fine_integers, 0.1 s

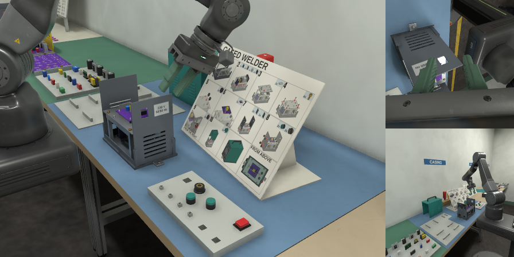R 375 -233 1038, -47 33 -82, -88 -12 46, 38. Base. Camera -55 -946 1339, 51 74 -44, 82 -57 0
37479,-23330,103759,20945,-20137,-9120,3759,0,0,0

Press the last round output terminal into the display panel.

37390,-27007,100300,21810,-21169,-9006,3759,2,0,-2
